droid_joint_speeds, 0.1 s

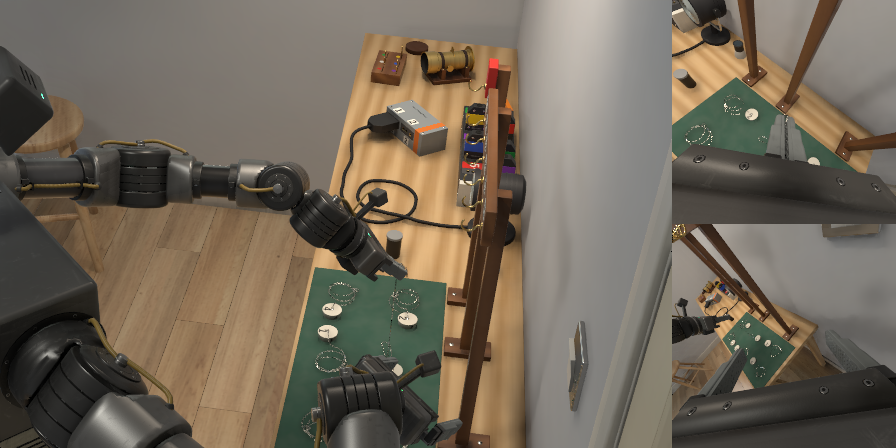R joints 45 73 -32 142 -62 -34 -42, 502 -340 1068, 81 24 -54, 12 -96 -24, 110. L joints 69 6 -69 57 -38 -41 -92, 781 12 927, 70 -21 -68, -29 -96 0, 2. Torso joints 746. Camera -297 -1083 2112, 53 62 -58, 79 -61 6

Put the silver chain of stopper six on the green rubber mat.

[0.02, -0.02, 0.00, -0.02, -0.02, 0.01, 0.00, 0.00, 0.00, 0.00, 0.03, 0.01, -0.02, -0.02, -0.01, 1.00, -0.098]
